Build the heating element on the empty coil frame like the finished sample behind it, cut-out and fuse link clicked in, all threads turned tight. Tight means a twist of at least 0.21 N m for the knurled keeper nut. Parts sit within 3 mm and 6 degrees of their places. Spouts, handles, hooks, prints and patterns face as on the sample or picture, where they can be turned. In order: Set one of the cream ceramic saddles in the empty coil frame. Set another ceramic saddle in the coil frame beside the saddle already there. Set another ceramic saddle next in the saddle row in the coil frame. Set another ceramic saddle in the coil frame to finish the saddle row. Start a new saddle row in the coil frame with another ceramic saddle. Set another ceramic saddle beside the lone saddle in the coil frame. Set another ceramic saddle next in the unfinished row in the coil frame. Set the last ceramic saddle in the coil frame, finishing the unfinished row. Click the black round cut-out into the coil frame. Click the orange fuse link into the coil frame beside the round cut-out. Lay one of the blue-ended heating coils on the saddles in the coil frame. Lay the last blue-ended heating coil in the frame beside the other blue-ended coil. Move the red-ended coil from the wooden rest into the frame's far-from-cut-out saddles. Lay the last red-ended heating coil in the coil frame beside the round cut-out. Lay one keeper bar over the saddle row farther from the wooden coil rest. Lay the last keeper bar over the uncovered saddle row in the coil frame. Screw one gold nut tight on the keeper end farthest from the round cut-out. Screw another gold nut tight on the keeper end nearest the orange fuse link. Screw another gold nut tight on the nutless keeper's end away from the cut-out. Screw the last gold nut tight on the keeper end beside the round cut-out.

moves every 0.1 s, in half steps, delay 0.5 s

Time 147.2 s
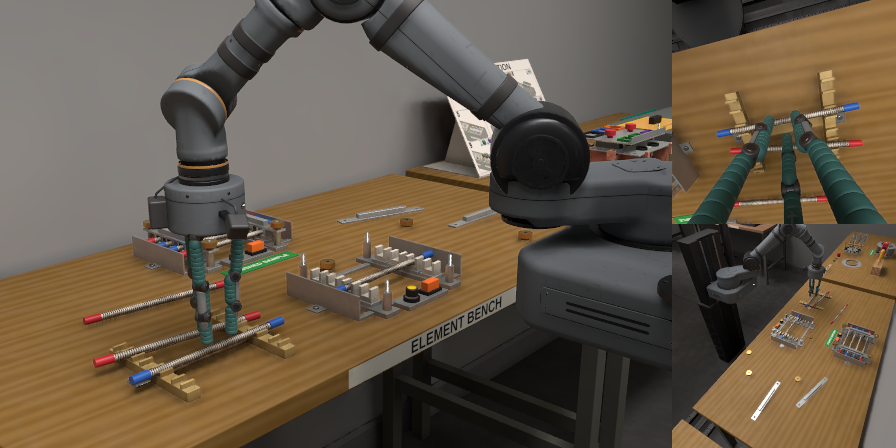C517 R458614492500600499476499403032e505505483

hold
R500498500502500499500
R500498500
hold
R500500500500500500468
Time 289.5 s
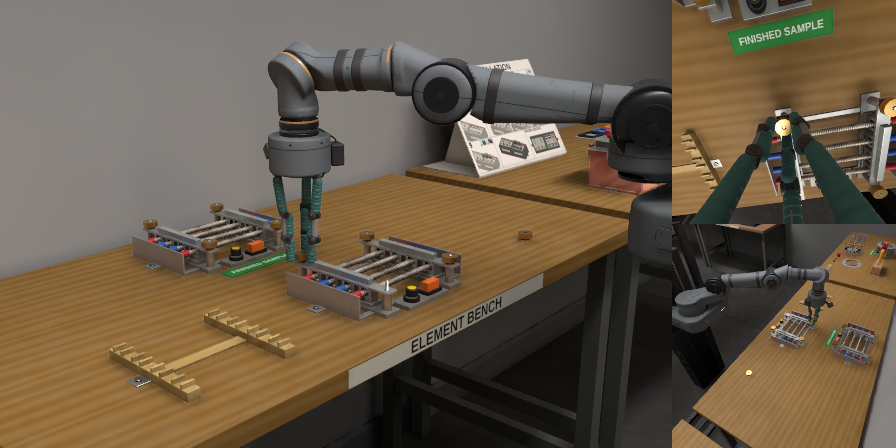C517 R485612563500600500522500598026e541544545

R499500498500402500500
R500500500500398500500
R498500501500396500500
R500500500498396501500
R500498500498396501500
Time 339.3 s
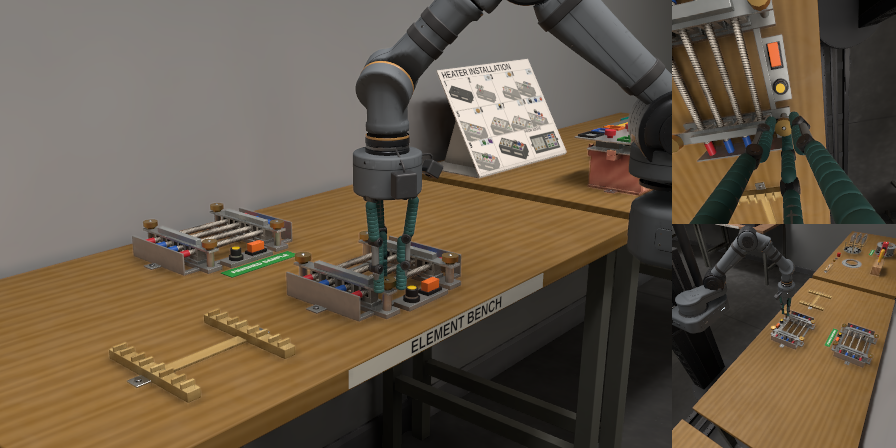C517 R518613531500600501592500461026e564503521

R500500500500612500500
R500500500501610502500
R500500500501610502500e508512492
R500500500500612500500
R500500500500610500500
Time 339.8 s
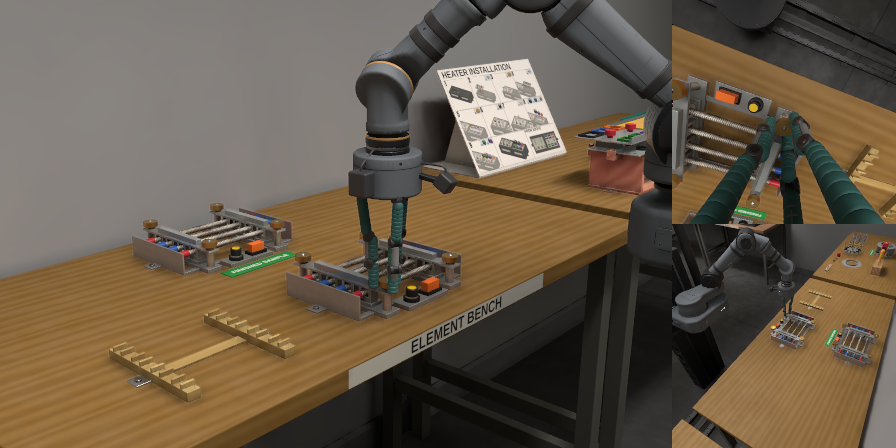C517 R518613531500600501512501401026e565504519

R500500500502610499500
R500500500502610499500
R500500500501612502500
R500500500501612502500
R500500500500610500500e509512494
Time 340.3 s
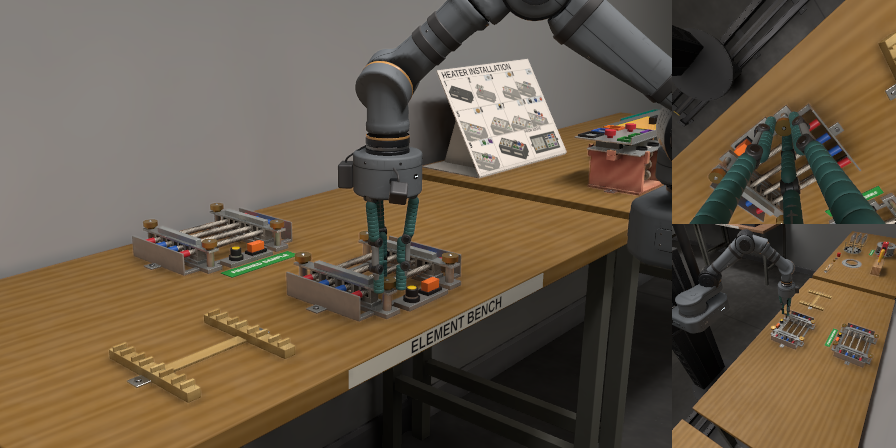C517 R518613531500600500420500440026e566507518

R500500500500610500500
R500500500502610499500
R500500500502610499500
R500500500500610500500
R500500500501606502500
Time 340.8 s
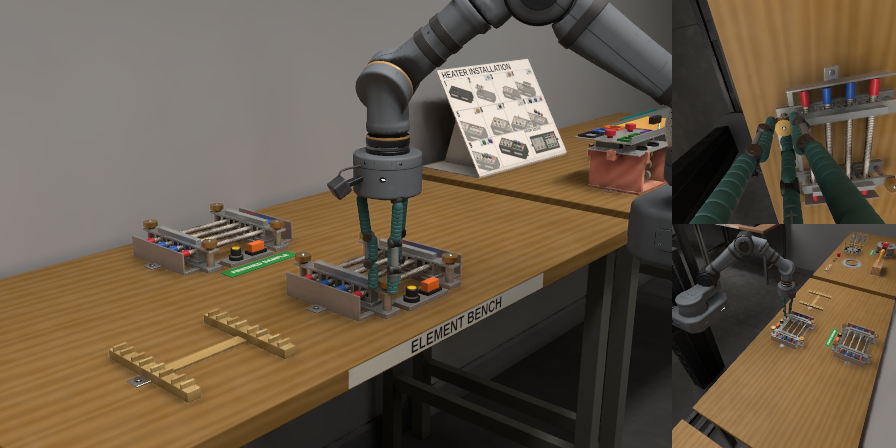C517 R518613531499600500408499539026e567509517

R500500500501596502500
R499500498500558500500
R499500498500520500500e503506497
hold
hold
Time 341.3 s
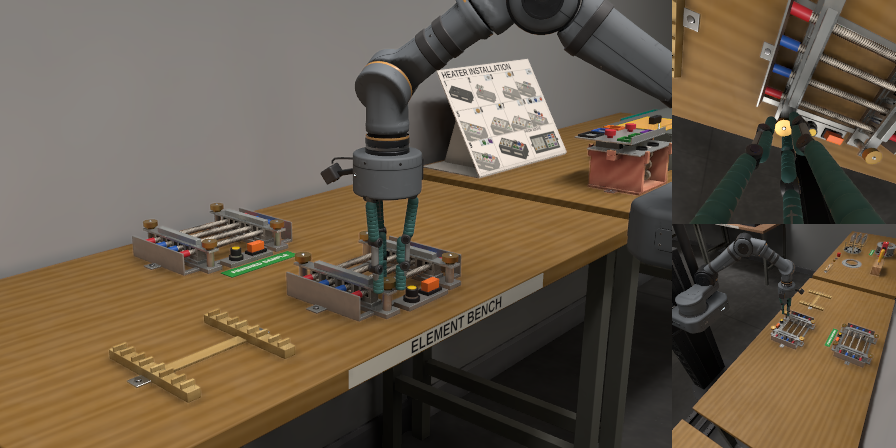C517 R518613531500600501487499599026e568511516

R499500498500468500510
R499500498500432500505
R502500499500408500500
R501500502500396500500
R501500502500392500500
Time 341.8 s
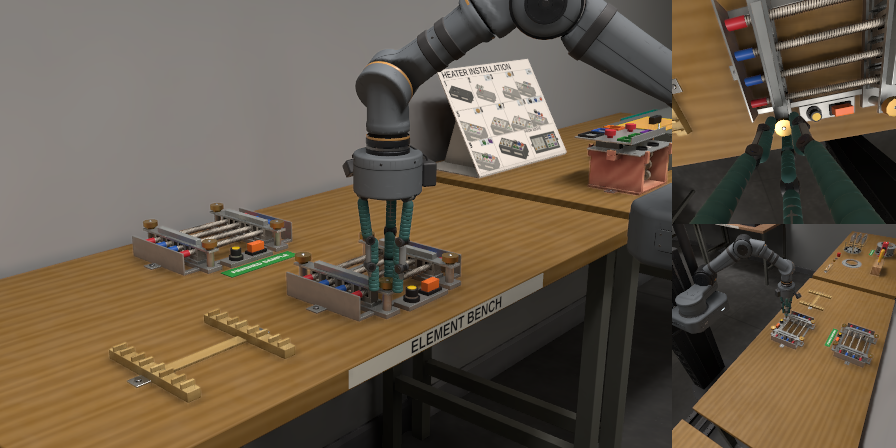C517 R518613531499600501522499598026e569512516

R500500500500390500500e497494503
R498500499500390500500
R499502498499390498500
R501500502499390498500
R501500502500388500500
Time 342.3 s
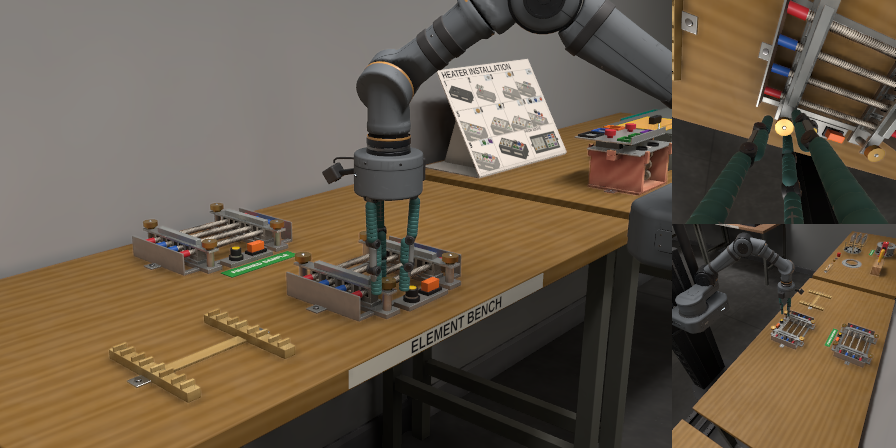C517 R518613531499600501451499587036e568509517

R500500500500388500500e498496501
R499500498500390500500
R500500500500390500500
R501500502499390498500
R501500502499390498500
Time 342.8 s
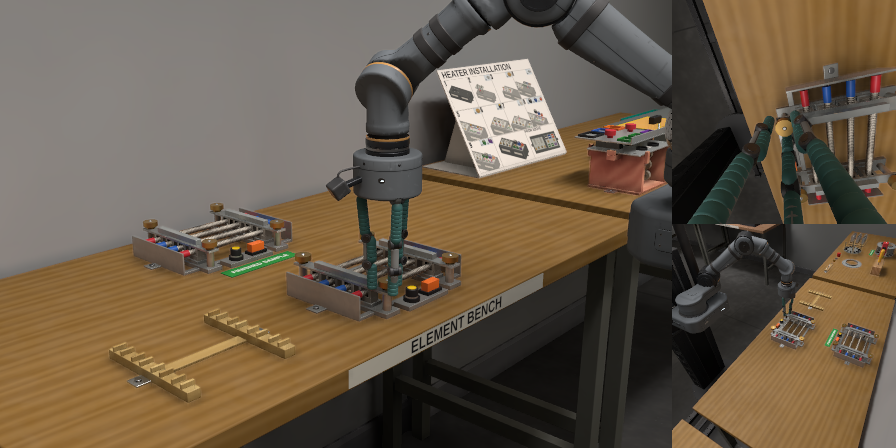C517 R518613531500600501400500502031e566507518

R500500500500390500500
R500500500500390500500e495494505
R500500500499388498500
R500500500499388498500
R500500500499390498500
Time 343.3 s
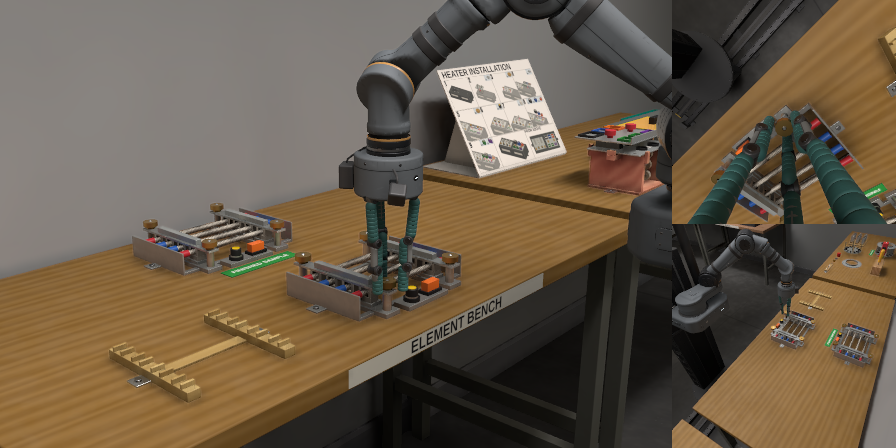C517 R518613531500600501448501414031e565505519

R500500500499390498500e497498503
R500500500500390500500
R500500500500390500500
R500500500499390498500
R499500502499390498500
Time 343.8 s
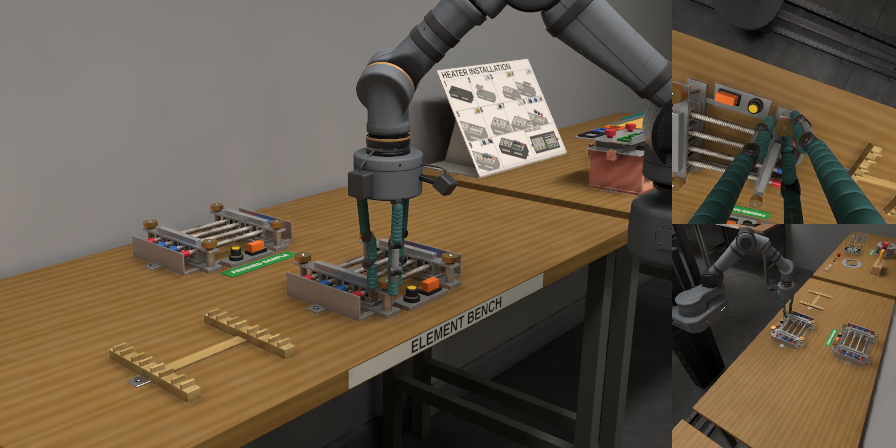C517 R518613531500600501549501413031e564503520

R500500500499392498500
R502498499500404500500
R500500500500420500500
R500500500500454500500e500502500
hold
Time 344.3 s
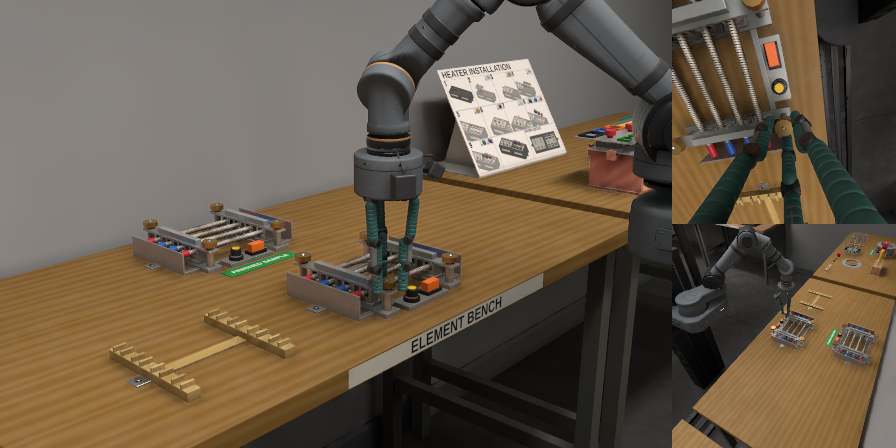C517 R518613531500600501600500498031e563501522

R499500498500498500500
hold
hold
R501500502500524500491
R500500500500552500500
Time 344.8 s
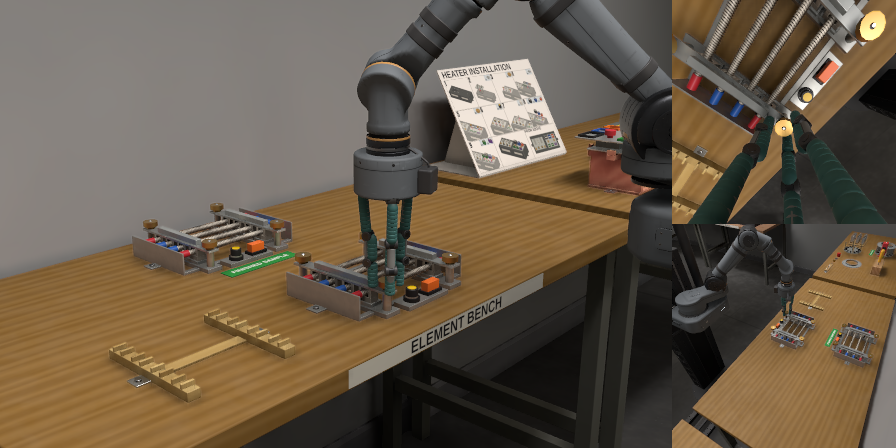C517 R518613531499600501579500562031e563501523

R500500500500578500500
R500500500501598502500
R500500500501608502500
R500500500500612500494e506510490
R498500501500612500500
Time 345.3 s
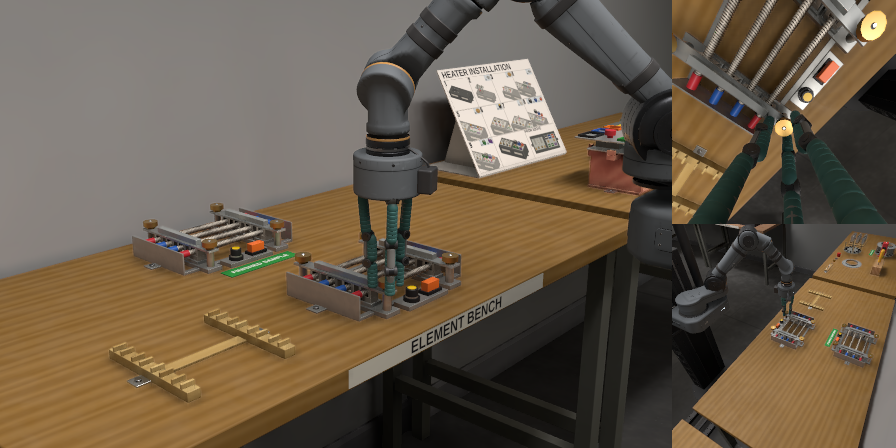C517 R518613531500600501586500551028e563501523

R500500500501610502500
R500500500501610502500
R500498500501610502500
R500498500501612502500
R501498502501612502500
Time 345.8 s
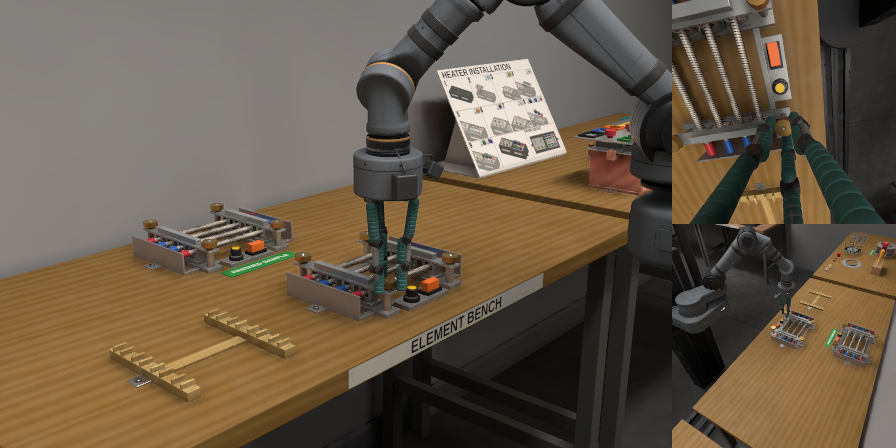C517 R518613531500600501592500460026e564503521

R501498502501610502500e508510492
R501498502501610502500
R500498500501610502500
R500498500501610502500
R500498500501612502500
